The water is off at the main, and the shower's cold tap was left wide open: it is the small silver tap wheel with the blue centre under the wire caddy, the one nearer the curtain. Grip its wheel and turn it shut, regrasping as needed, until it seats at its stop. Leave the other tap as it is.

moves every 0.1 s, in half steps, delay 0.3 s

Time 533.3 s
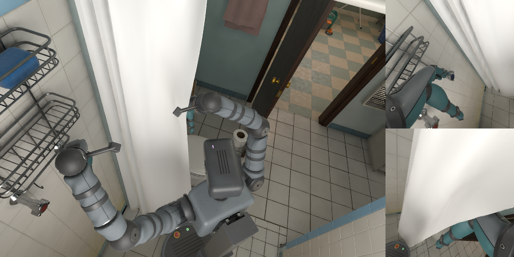C553 R517675391500600500456500590096t515488623i521606624m504606625r487607622l472604602e584663377 L439675339500600500544500410096t515512623i521394624m504394625r487393622l472396602e476676286

R504500498 L504498498
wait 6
R504502498 L504502498
R504512498e497512500 L504512498e497514500
R504528498e496530499 L504528498e499530502
R503542500e497542500 L503542500e498542499
R503552500e502544504 L503550500e497548495
R504550498e503542505 L504550498e495548493
R504542498e499540502 L504542498e498542499
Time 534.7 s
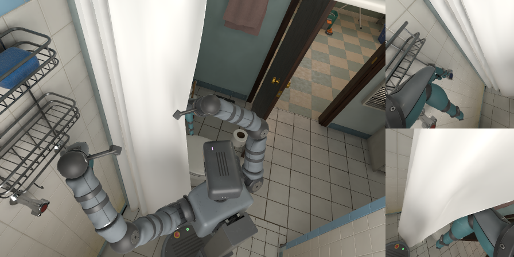C553 R517681391500600500456500590096t515488623i521606624m504606625r487607622l472604602e584668377 L439681339500600500544500410096t515512623i521394624m504394625r487393622l472396602e476682285

R504536498e497540497 L504536498e499538502
R504534498e495540496 L504532498e500536506
R504522498e490536494 L504520498e502528513
Re490518494
hold
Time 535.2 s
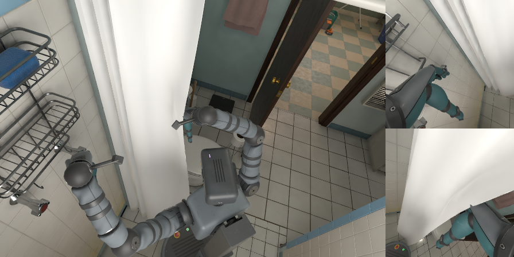C553 R517693391500600500456500590096t515488623i521606624m504606625r487607622l472604602e585680378 L439693339500600500544500410096t515512623i521394624m504394625r487393622l472396602e475694285

hold
hold
hold
hold
hold
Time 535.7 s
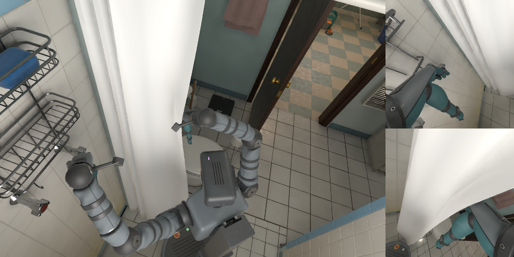C553 R517694391500600500456500590096t515488623i521606624m504606625r487607622l472604602e584682377 L439694339500600500544500410096t515512623i521394624m504394625r487393622l472396602e476695286

hold
R516502500 L513498501506498508500t500495501i500505501m500506500r500506500l500504502
R530502502 L521498500511494518500t500489501i500511501m500511500r500511500l500508504
R547504504 L528496501516492524500t500489501i500512501m500512500r500512500l500508504
R559504506 L531496504520492528500i500505500m500499500r500506500
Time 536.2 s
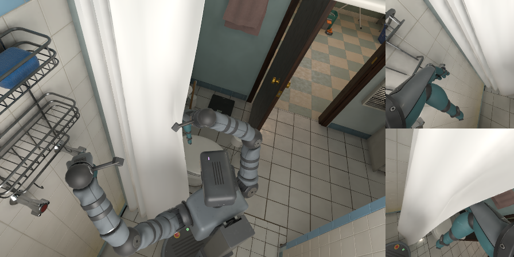C553 R518694391500600500456500590096t515488623i521606624m504606625r487607622l472604602e585682378 L439694339498600502544502410096t515511623i521396625m504395625r487394622l472397603e476696284

R562506509 L530496505522490530500t500490501i500504501m500502500r500506500l501505502e497542455
R559506509 L526496504522490530500t500498500i500501500m500503500r500502500
R557506508 L519496506520492528500t500498500i500504500m500505500r500503500
R560506507 L517496507519490530500i500502499m500505500
R562506509 L515498510519490530500t500492500i500502500m500502500
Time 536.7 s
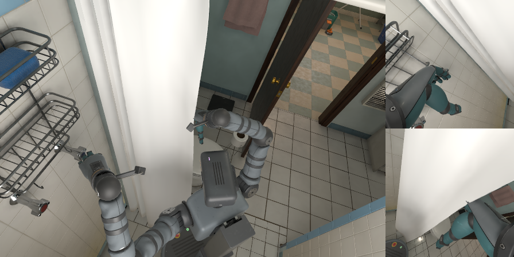C553 R532695393500600500456500590096t515488623i521606624m504606625r487607622l472604602e599683382 L445693341472594518547530417075t515496625i521408626m504404625r488408622l472407607e478705271

R562504509 L511498512520492528500t501480499i500507500m500505499r500501500
R560504507e548514502 L502498513520492528500t500498500i500502500m500501500
R559506509e547516501 L498498514520490528500t500507500i500498500l500502501
R560506507 L495500514522490530500i500496500
R560506507 L493500517520490531500l500501500
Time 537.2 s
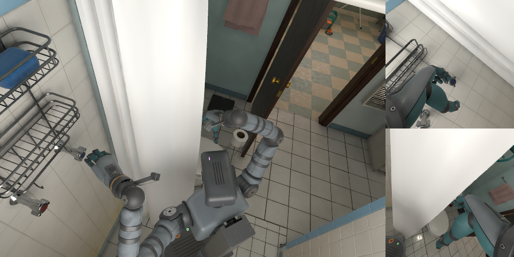C553 R548697396500600500456500590096t515488623i521606624m504606625r487607622l472604602e612687385 L446691345445578531542558430057t516484624i521414626m504411625r488409622l473407608e478714265

R560504507 L489498519519490530500l500499500
R557504508 L486498519520490528500
R547504507 L486500517517492526500l500500501
R534504503 L489500512513494519500l500500501
R518502500 L495498506506496511500
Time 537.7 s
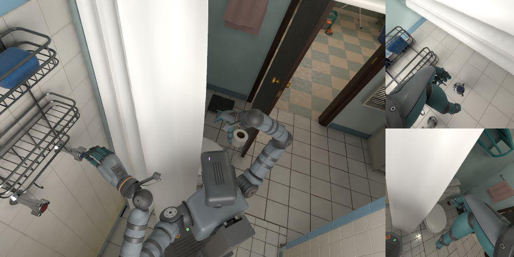C553 R563698398500600500456500590096t515488623i521606624m504606625r487607622l472604602e624693387 L442690350424552538529580447071t515496625i521410626m504409625r488409622l472408608e476721263

hold
hold
L503500497l500501501
hold
Ll500501500
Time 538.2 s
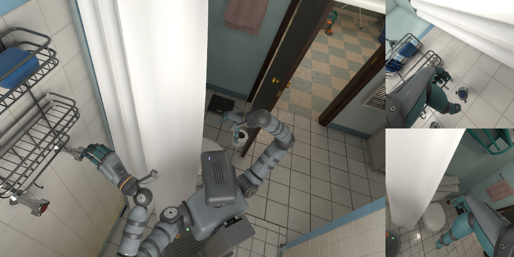C553 R567699399500600500456500590096t515488623i521606624m504606625r487607622l472604602e627695387 L440690352418543538522585453071t515496625i521410626m504409625r488409622l472408608e474722264

R504500498 L504498498l500499500
L505498497
R505500497 Ll500499500
hold
hold
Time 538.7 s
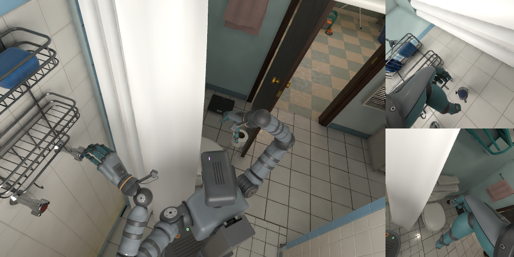C553 R568699399500600500456500590096t515488623i521606624m504606625r487607622l472604602e627695387 L440690352418543538522585452071t515496625i521410626m504409625r488409622l472408608e474722264

hold
Ll500499500
hold
hold
L492514503506498508500
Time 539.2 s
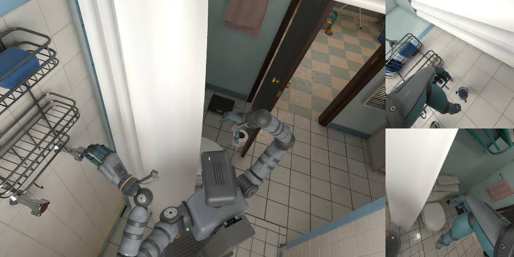C553 R568699398500600500456500590096t515488623i521606624m504606625r487607622l472604602e627695387 L440690352418543538522585452071t515496625i521410626m504409625r488409622l472408608e474722263

L479528511512494516500
L469532520511494518500
L460528524510496516500
L456526523512496516500
L456522520513494519500
L463518515514492523500
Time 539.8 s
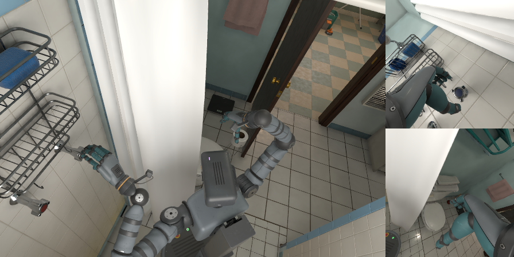C553 R568699398500600500456500590096t515488623i521606624m504606625r487607622l472604602e627695387 L433696356412530538513591460071t515496625i521410626m504409625r488409622l472409608e467730266

L474512512516492524500
L488506508516492524500
L496502502514494520500t500499500i500502500m500503500r500503500l500503501
L500500500508496512500t500497500i500504500m500505500r500505500l500505501
L500498500m500505500r500505500
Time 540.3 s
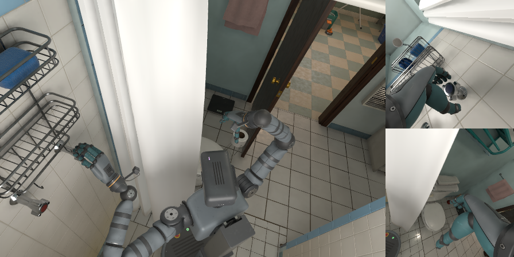C553 R568699398500600500456500590096t515488623i521606624m504606625r487607622l472604602e627695387 L424700360406506535497596474071t515496625i521410626m504409625r488409622l472409608e461735271

Lt500497500i500504500m500504500
Lt500497500r500502500l499498499
Li500501500m500501500l499496498
Lt500490500i500505500m500503500r500506500l499501498
Lt500497500i500504500m500505500r500505500l499497498
Lt500497500i500504500m500505500r500505500
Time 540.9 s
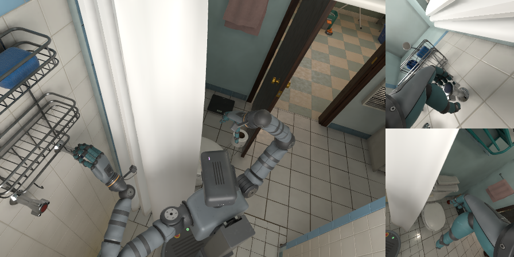C553 R568699398500600500456500590096t515488623i521606624m504606625r487607622l472604602e627695387 L423700360406500533492597477062t515492625i521415626m504416625r488415622l473417611e460736272

Lt499496500i500505500m500505500r500505500l500502499
Lt500497500i500505500m500505500r500505500l500505500
Lt500496500i500505500m500505500r500505500l500506500
Lt500496500i500506500m500505500r500505500l500506500
Lt500496500i500506500m500502500r500499500l500506500
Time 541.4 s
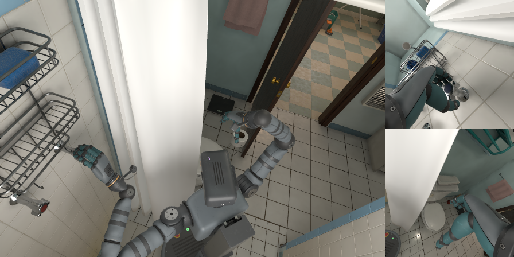C553 R568699398500600500456500590096t515488623i521606624m504606625r487607622l472604602e627695387 L423700361406500533492597477049t515486625i521422626m504422625r488422622l472417609e460736272

Lt500499500i500506500m500500499r500499500l500506500
Lt500498499i500502499m500501499r500501500l500506500
Lt500486497i500508498m500505499l500505500
Lt502473493i500514496m500508498r500504499
L503500497497500500500t502467490i499518495m500510498r500505499
